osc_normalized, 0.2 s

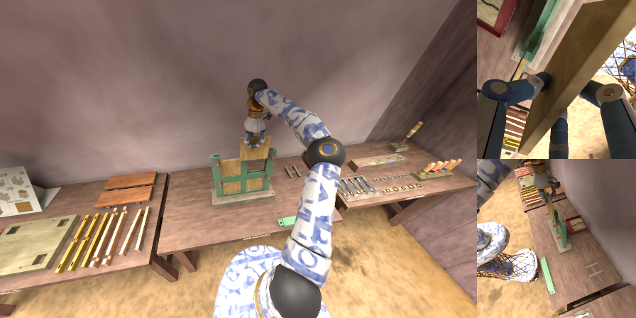R 593 -36 482, 0 0 -100, -100 0 0, 5, tips 0 -14 146, 5 7 143, -5 8 143. Base. Head -10 43. Camera 22 136 942, 72 -13 -68, -18 -98 0

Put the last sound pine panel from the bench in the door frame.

[0.154, 0.004, 0.003, 0.000, 0.000, 0.000, 0.70, 0.000, 0.000, 0.000, 0.000, 0.000, 0.000, 0.000, 0.000, 0.000, 0.000, 0.000, 0.000, 0.000, 0.000]
